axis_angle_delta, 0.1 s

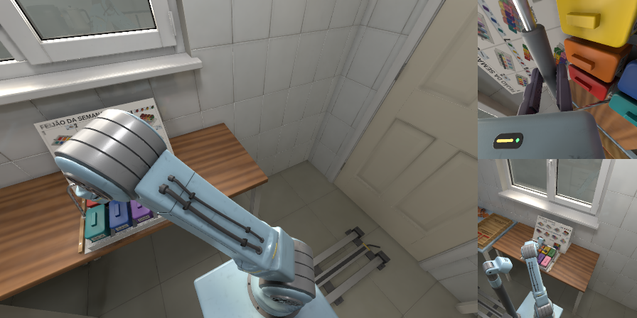R 589 341 143, 79 1 -61, -61 0 -79, 21. Base. Camera 11 148 661, 61 -32 -72, -46 -89 0

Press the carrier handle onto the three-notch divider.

position: -1.1 0.0 0.1; rotation: -0.04 -1.00 0.00 6.4; gripper: 0.0
base: 0.0 0.0 0.0
